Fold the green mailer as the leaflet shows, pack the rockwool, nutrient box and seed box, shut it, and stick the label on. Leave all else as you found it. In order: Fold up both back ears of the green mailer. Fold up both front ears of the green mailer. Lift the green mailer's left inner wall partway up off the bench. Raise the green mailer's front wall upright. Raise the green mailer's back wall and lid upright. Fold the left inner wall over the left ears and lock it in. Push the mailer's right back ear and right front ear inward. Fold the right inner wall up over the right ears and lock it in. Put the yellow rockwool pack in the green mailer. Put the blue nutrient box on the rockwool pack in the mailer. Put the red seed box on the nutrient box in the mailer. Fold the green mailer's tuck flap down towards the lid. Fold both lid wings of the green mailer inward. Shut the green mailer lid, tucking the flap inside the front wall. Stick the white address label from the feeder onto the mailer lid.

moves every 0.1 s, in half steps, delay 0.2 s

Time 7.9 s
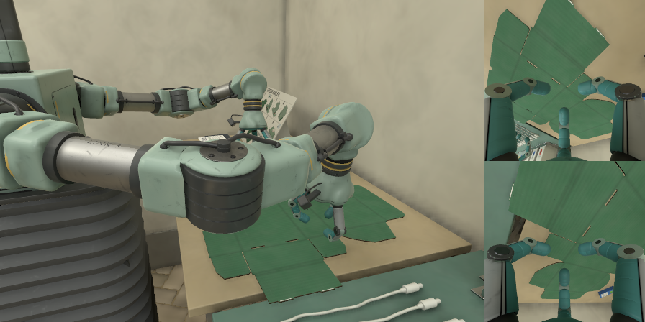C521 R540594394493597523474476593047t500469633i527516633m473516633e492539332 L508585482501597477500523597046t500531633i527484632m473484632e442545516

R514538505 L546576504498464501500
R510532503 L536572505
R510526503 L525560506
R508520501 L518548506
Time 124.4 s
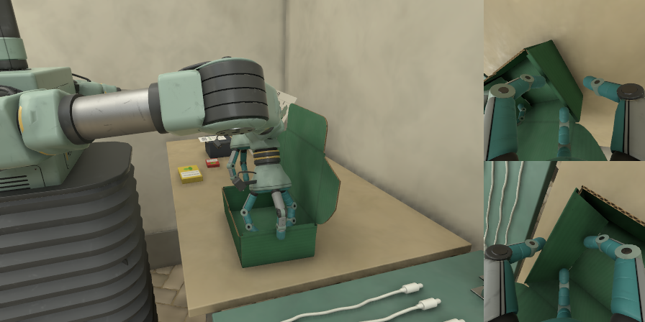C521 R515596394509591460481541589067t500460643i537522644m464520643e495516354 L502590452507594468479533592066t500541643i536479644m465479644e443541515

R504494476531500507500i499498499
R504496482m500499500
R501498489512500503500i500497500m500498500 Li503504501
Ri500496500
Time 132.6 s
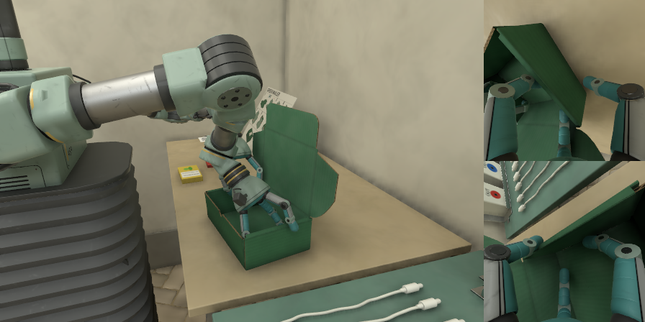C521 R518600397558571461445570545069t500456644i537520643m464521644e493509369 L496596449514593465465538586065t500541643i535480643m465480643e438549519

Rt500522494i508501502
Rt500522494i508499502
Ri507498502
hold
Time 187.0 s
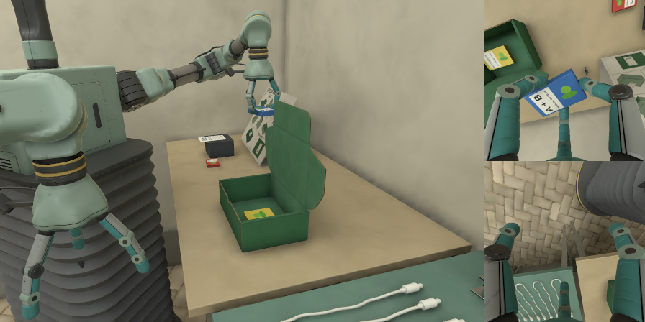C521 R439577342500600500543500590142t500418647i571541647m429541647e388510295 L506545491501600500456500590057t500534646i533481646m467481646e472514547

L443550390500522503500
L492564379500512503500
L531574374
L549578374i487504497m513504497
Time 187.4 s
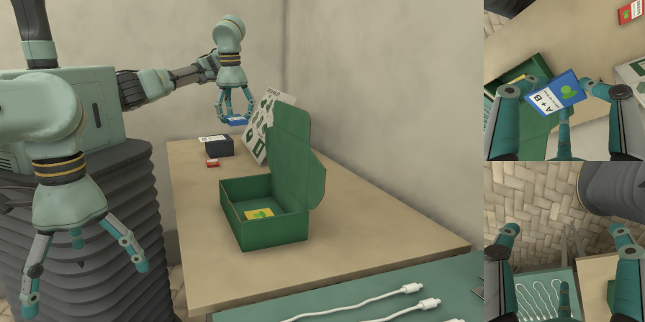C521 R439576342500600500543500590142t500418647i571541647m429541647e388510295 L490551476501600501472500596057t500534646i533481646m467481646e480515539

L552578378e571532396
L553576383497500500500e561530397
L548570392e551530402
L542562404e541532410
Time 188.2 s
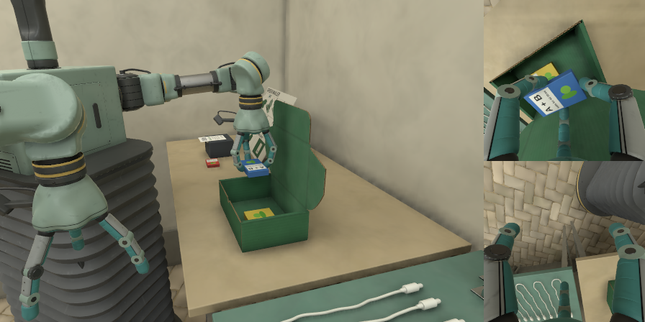C521 R439577342500600500543500590142t500418647i571541647m429541647e388509294 L505575439500600501473499596057t500534646i533481646m467481646e498525507

hold
hold
hold
hold
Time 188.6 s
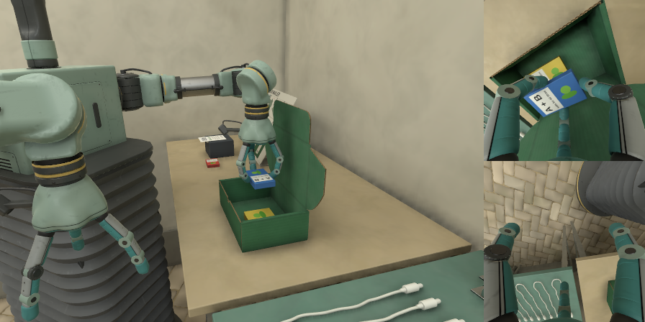C521 R439577342500600500543500590142t500418647i571541647m429541647e388510294 L507578435500600500473500596057t500534646i533481646m467481646e499526505

hold
L500498503
hold
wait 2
L497526502
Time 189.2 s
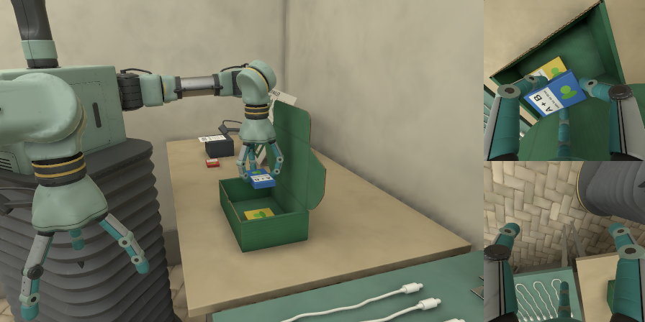C521 R439577342500600500543500590142t500418647i571541647m429541647e388510294 L507578435500600500473500596057t500534646i533481646m467481646e499526505

L497556502
L498586504
L498592504
L497586502
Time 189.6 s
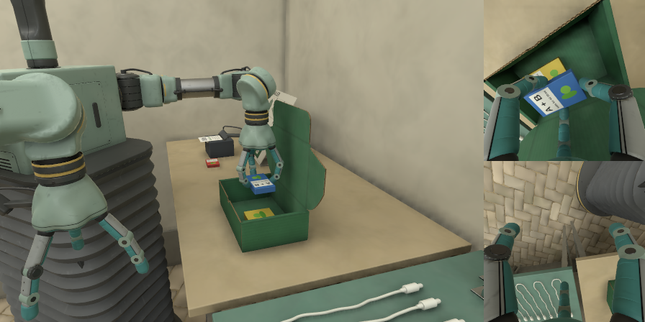C521 R439577342500600500543500590142t500418647i571541647m429541647e388510294 L507585436500600500473500596057t500534646i533481646m467481646e499530505

L497572502
L497552500
L498536501t500495499m514503497
hold
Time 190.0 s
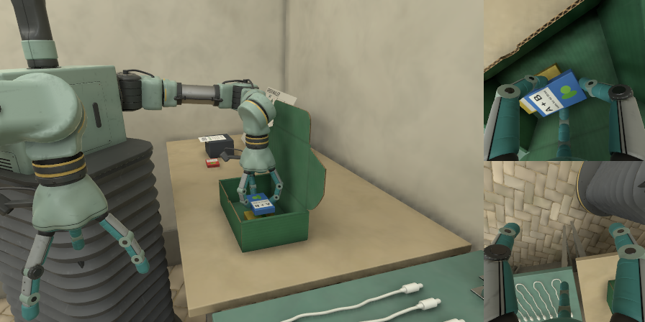C521 R439577342500600500543500590142t500418647i571541647m429541647e388510294 L507599436500600500473500596057t500534646i533481646m467481646e498539506

L498508501
hold
hold
hold
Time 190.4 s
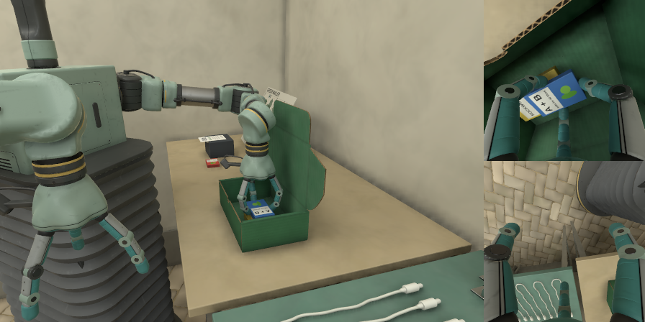C521 R439577342500600500543500590142t500418647i571541647m429541647e388510294 L507602436500600500473500596058t500534646i533481647m467480647e498540506

Lt500496499i490503498m510503498
Lt500499499i497501499m503501499
Lt500501500i501500500m499500500
Lt500502500i502499500m498499500
Lt500503500i502498500m498498500
Lt500504500i503498500m497497500
Lt500511500i508495500m492495500
Lt500510500i506496500m493497500
Li504498500m496499500
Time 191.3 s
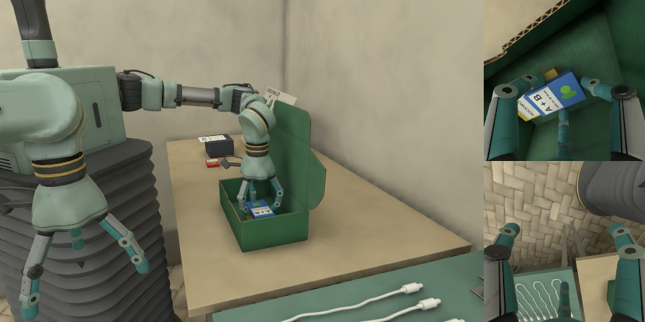C521 R439577342500600500543500590142t500418647i571541647m429541647e388510294 L507602436500600500473500596069t500540646i538478647m463477647e498540506

hold
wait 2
L498492501
L498470501
L498442501
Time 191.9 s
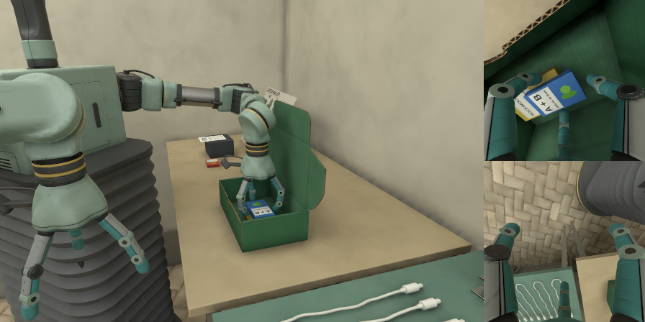C521 R439577342500600500543500590142t500418647i571541647m429541647e388510294 L507602436500600500473500596079t500547646i542476647m459476647e498540506

L497412500
L491396502500504500500
L477396510500518500500
L462406522500536500500
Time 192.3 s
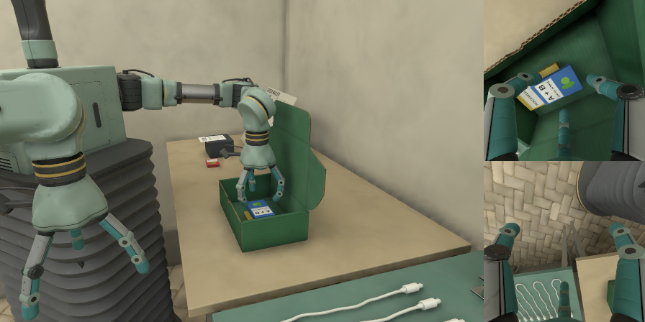C521 R439577342500600500543500590142t500418647i571541647m429541647e388510294 L507590436500600500473500596079t500547646i542476647m459476647e499534506

L446436535500556500500
L438462543500568500500
L436486545501572502500
L441492541501568502500
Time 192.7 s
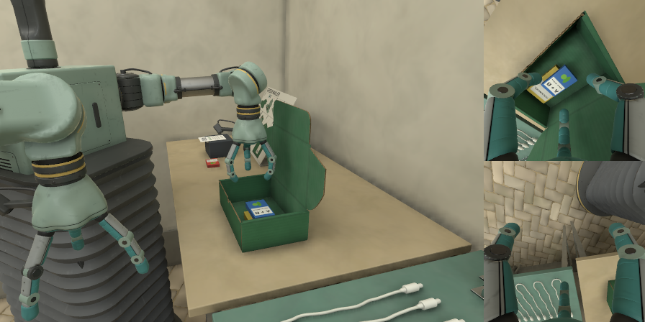C521 R439577342500600500543500590142t500418647i571541647m429541647e388510294 L500577440501600500500500600079t500547646i542476647m459476647e497525511

L449496535500560500500
L456496532500550500500
L470496521500532500500
hold
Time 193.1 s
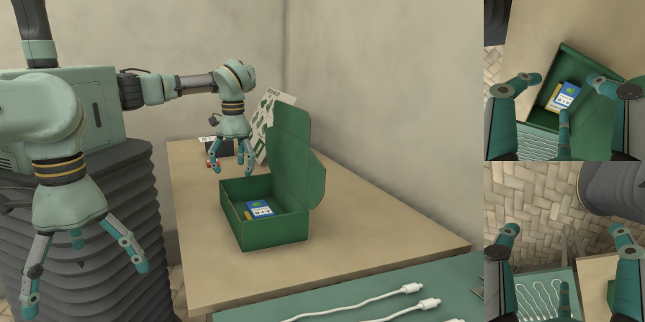C521 R439577342500600500543500590142t500418647i571541647m429541647e388510294 L491577447500600500536500593079t500547646i542476647m459476647e495524517

hold
hold
L498498501
B500500504
B499499511
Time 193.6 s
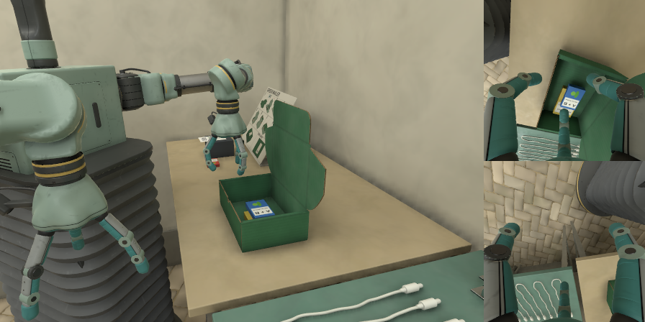C521 R439577342500600500543500590142t500418647i571541647m429541647e388510294 L489577448500600500543500591079t500547646i542476647m459476647e494523518

B498499519
B497498527
B496498535
B496498544
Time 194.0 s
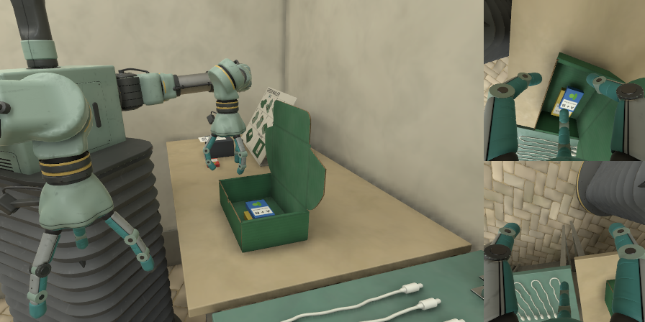C521 R442577344500600500539500592142t500418647i571541647m429541647e393510295 L488577452500600500539500592079t500547646i542476647m459476647e489523523

B495498551
L498498501 B495497557
B494496563
B493496569
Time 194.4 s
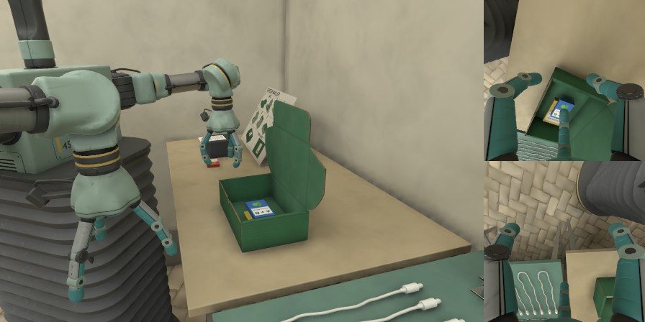C521 R451577353500600500527500596142t500418647i571541647m429541647e410510298 L483577466500600500527500596079t500547646i542476647m459476647e474523537

B492496574
B492495578
B492495582
B492495586
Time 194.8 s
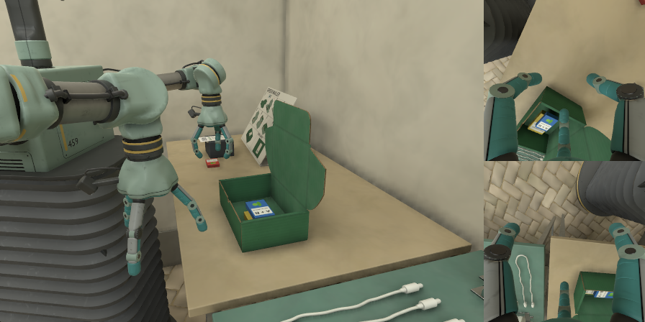C521 R462577368500600500508500600142t500418647i571541647m429541647e434510307 L471577485500600500508500600079t500547646i542476647m459476647e448523554

B492495588
B492494589
B491495589
B491495590
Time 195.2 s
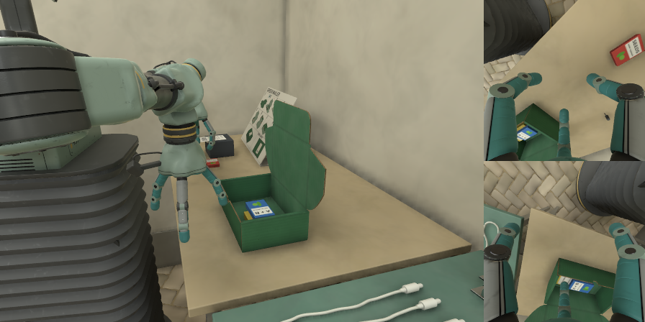C521 R472577389500600500484500599142t500418647i571541647m429541647e460510324 L453577505500600500483500599079t500547646i542476647m459476647e413523567

B491495589
B492494587
B492495584
B493495581
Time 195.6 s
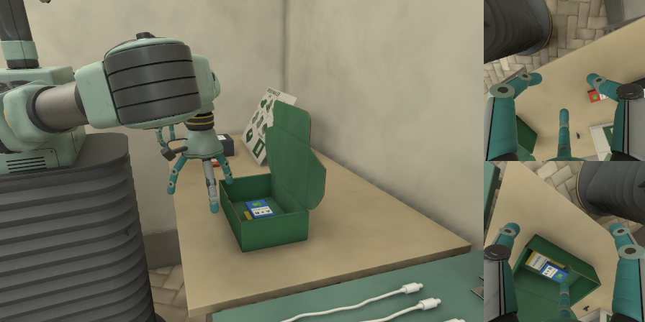C521 R476577413500600500459500591142t500418647i571541647m429541647e481510346 L428577521500600500459500591079t500547646i542476647m459476647e375523570

B493496577
B493496573
B493496567
B494496561
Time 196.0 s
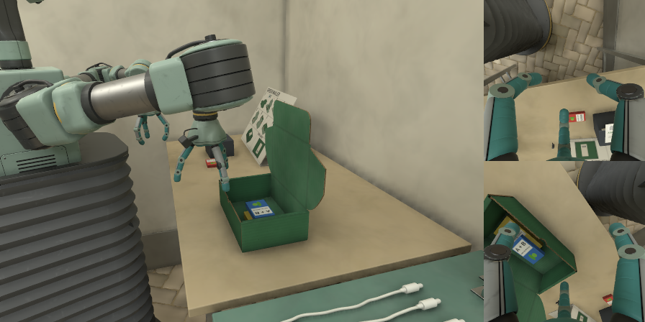C521 R475577435500600500440500580142t500418647i571541647m429541647e494510371 L405577529500600500440500580079t500547646i542476647m459476647e342523565

B495497555
B495498548
B496498541
B497498533
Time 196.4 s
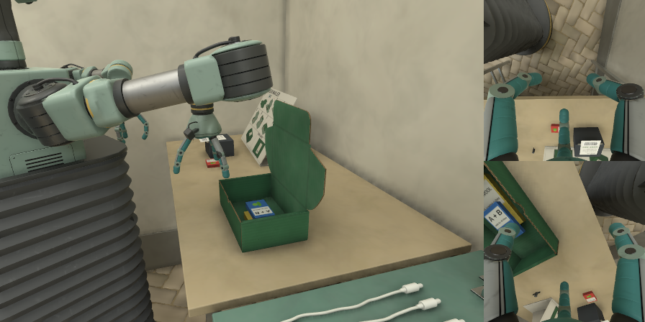C521 R471577451500600500427500569142t500418647i571541647m429541647e500510390 L386577532500600500427500568079t500547646i542476647m459476647e319523557

B498498525
B498499517
hold
hold
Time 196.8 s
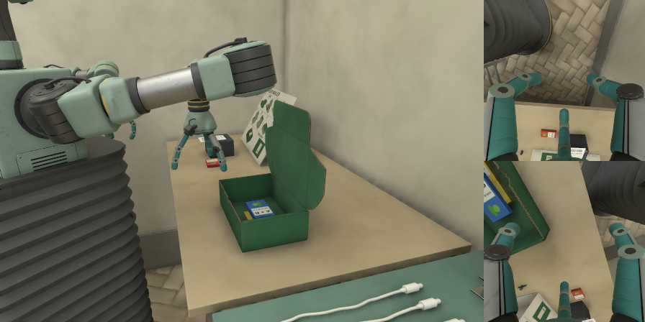C521 R468577459500600500422500562142t500418647i571541647m429541647e502510399 L376577532500600500421500562079t500547646i542476647m459476647e308523552

hold
hold
hold
R499496498 L499496498
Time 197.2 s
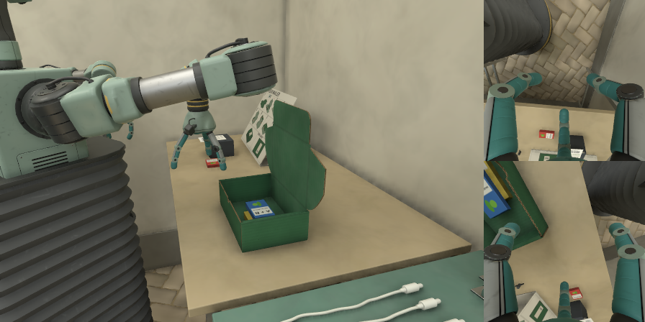C521 R468577460500600500421500561142t500418647i571541647m429541647e502510399 L375577532500600500421500561079t500547646i542476647m459476647e308523552

Re498504501 Le503504500
Re498510501 Le503508500
Re497514500 Le503514500
R499496498e496516498 Le504516499
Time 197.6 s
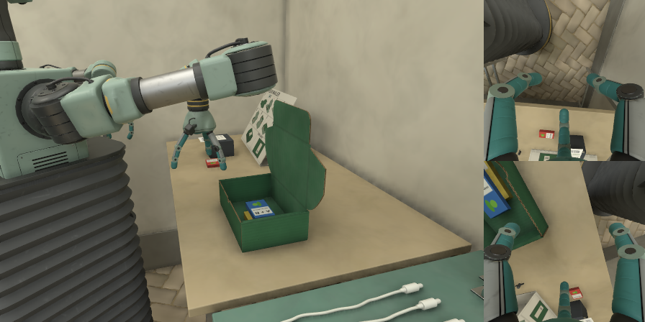C521 R468577460500600500421500562142t500418647i571541647m429541647e502510399 L375577532500600500421500561079t500547646i542476647m459476647e308524552

Re494520499 L499496498e504518499
Re493522498 Le504520499
Re493524498 Le506520498
Re492524499 Le506522498
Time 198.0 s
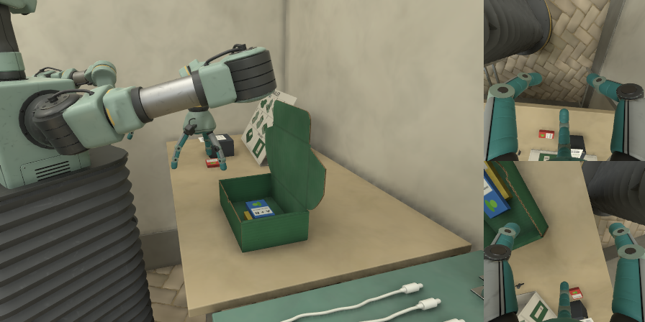C521 R468577460500600500421500561142t500418647i571541647m429541647e501513398 L375577532500600500421500561079t500547646i542476647m459476647e308527552

Re492524499 Le506522498
Re492524499 Le505522496
Re492524499 Le505520496
R499498498e493524501 Le505520496
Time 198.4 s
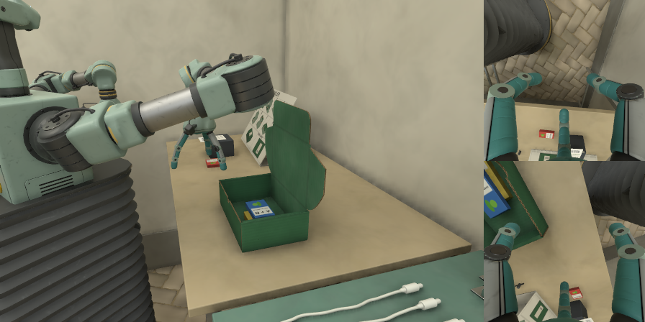C521 R468576460500600500421500561142t500418647i571541647m429541647e500517397 L375576532500600500421500561079t500547646i542476647m459476647e309530551

Re493520501 Le505518496
Re494518502 L499498498e505516496
Re494514502 Le503512498
R499500498 L499500498
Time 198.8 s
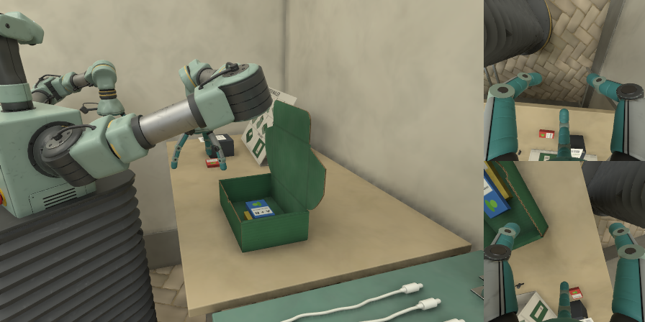C521 R468576460500600500421500561142t500418647i571541647m429541647e499521397 L375576532500600500421500561079t500547646i542476647m459476647e309533551

hold
hold
hold
R501500527500512500500t500507500i494497500m506496500
R507500558500524500500t500513500i489494500m511494500
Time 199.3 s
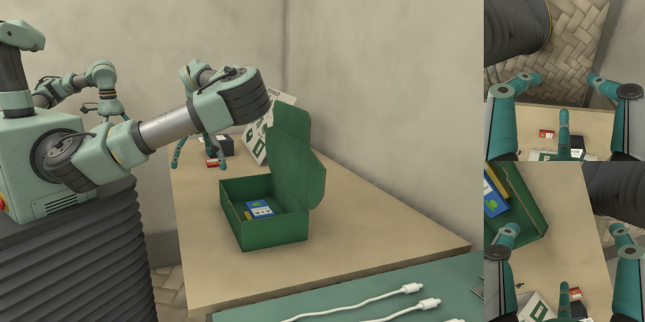C521 R468576460500600500421500561142t500418647i571541647m429541647e498522397 L375576532500600500421500561079t500547646i542476647m459476647e309534550

R511500593500536500500i490494500m510494500
R513502611500544500500t500509500i491494500m509495500
R514502629500550500500t500506500i491494500m509494500 L499498498
R515502640502556499500t500505500i490494500m510494500
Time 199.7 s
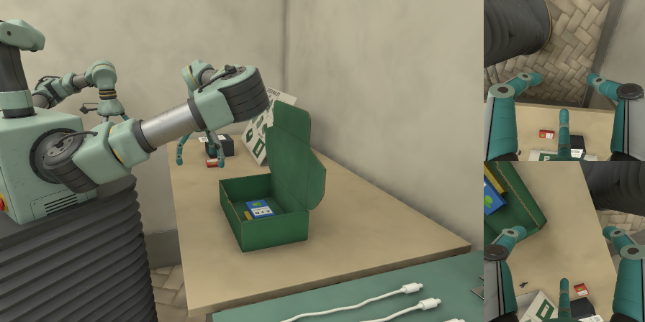C521 R469577470500600500430500572123t500431647i560535647m439535647e497521408 L375577532500600500421500561079t500547646i542476647m459476647e309534550

R516504647502558499500t500505500i490495500m509495500
R514510649502558499500t500506500i490495500m510495500
R503526644502546499500t500507500i496498500m508495500
R491538641502534499500t500508500i496498500m504498500
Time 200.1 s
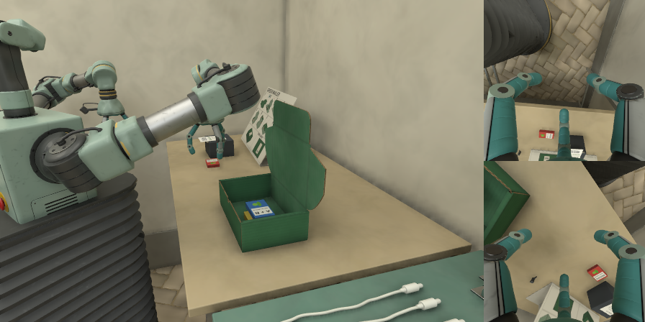C521 R472577494499600499457500590102t500437647i549528647m450529647e492522429 L375577532500600500421500561079t500547646i542476647m459476647e309534550

R477532640502520499500t500509500i497498500m503498500
R470512640502512499500t500498500i498499500
R468494629503506498500t500503500i490494499m511494499
R471488616503506498500i499499500m501500500
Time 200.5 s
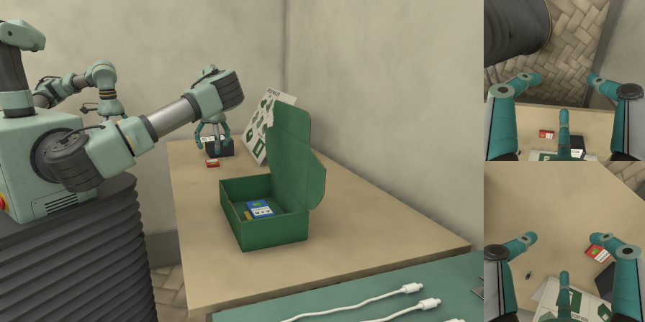C521 R470583518499600499475501597087t500447647i544526647m456525647e480526452 L375577532500600500421500561079t500547646i542476647m459476647e309534550

R478500596
R484534568t500500499i502501500m497502500
R491566540t500502500i502501500m498501500
R498580517
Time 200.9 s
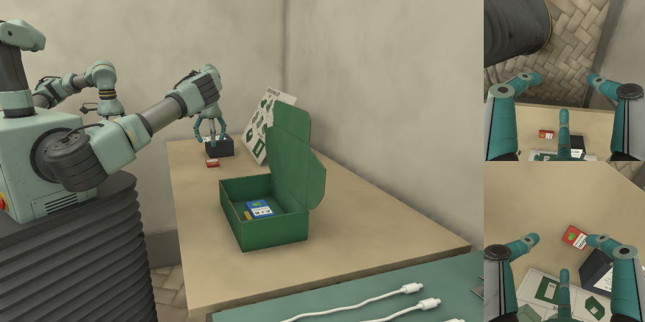C521 R466582538500600499479501598082t500449647i541524647m459524647e463529469 L374577532500600500421500561079t500547646i542476647m459476647e309534550

R500570503
R500542497t500501500
hold
hold
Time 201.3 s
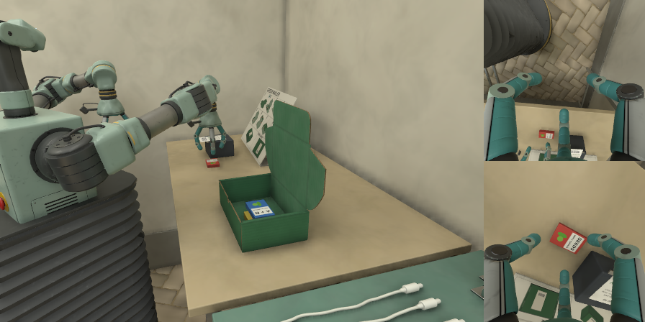C521 R465595542500600500479500598082t500450647i542524647m458524647e463537471 L375577532500600500421500561079t500547646i542476647m459476647e309534550

hold
R499498496
hold
hold
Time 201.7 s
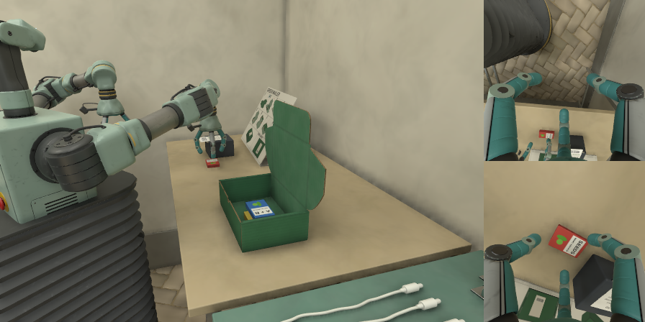C521 R465596542500600500479500598082t500451647i542524647m458525647e463537471 L375577532500600500421500561079t500547646i542476647m459476647e309534550

R499498493
hold
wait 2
R499518496
R499536496
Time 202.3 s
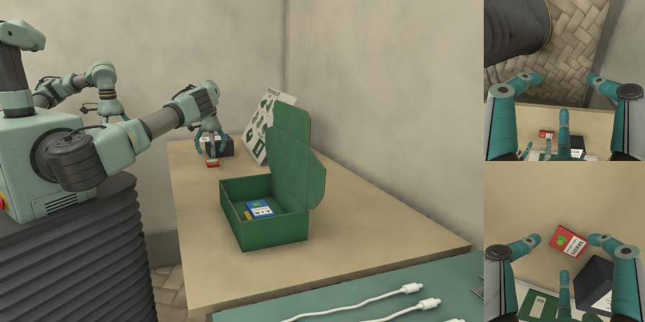C521 R465596542500600500479500598082t500451647i542524647m458525647e464537470 L375577532500600500421500561079t500547646i542476647m459476647e309534550

R499550496
R501546494
R499538496
R498530494
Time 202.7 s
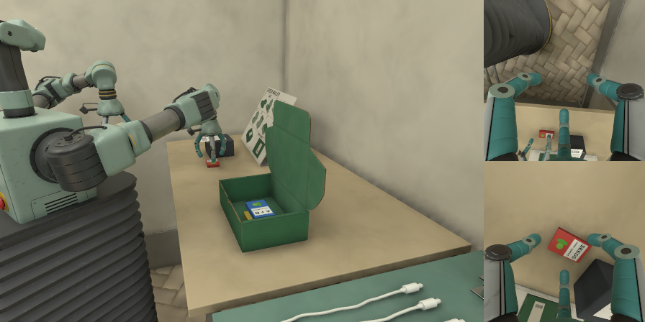C521 R465602542500600500479500598082t500451647i542524647m458525647e465541471 L375577532500600500421500561079t500547646i542476647m459476647e309534550

R499516496
hold
hold
hold
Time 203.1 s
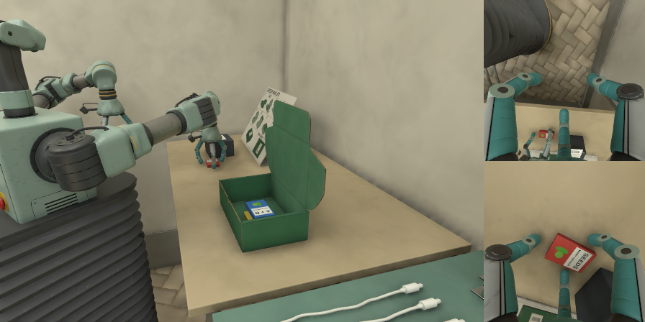C521 R465607541500600500479500598082t500451647i542524647m458525647e465544470 L375577532500600500421500561079t500547646i542476647m459476647e309534550

R499498496t500504500i496498500m503498500
Rt500505500m504497500
Rt500505500i496498500
Rt500505500i496497500m504497500
Rt500505500i496497500m505497500
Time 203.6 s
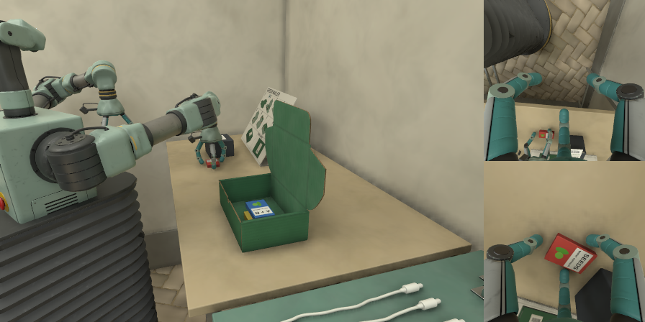C521 R465607541500600500479500598074t500455647i539523647m461522647e465544470 L375577532500600500421500561079t500547646i542476647m459476647e309534550

Rt500505500i496497500
Rt500505500i495498500m505498500
Rt500505500i495498500m505497500
Rt500505500i495498500m505497500
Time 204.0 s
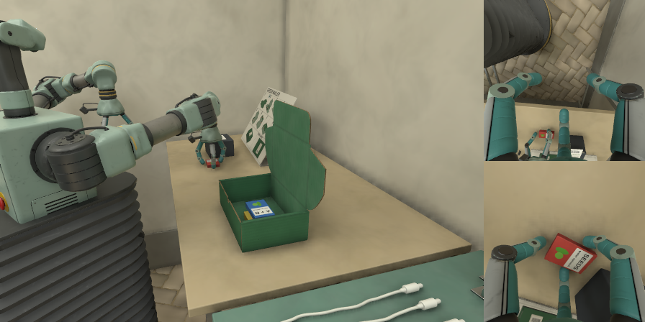C521 R465607541500600500479500598063t500461647i535520647m466520647e465544470 L375577532500600500421500561079t500547646i542476647m459476647e309534550

Rt500505500i495497500m505497500
Rt500506500i499500500m501500500
Rt500505500
Rt500502499i496498499m504498499
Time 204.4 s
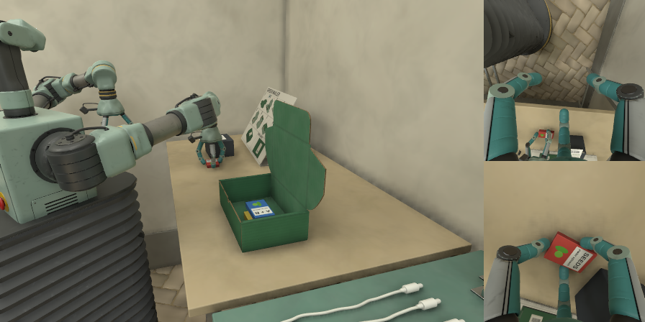C521 R465607541500600500479500598054t500467647i532518647m469517647e465544470 L375577532500600500421500561079t500547646i542476647m459476647e309534550

Rt500503498i491494497m510495497
Rt500506498i486492496m514492496
Rt500508498i486493496m514493496
Rt500508498m513494496
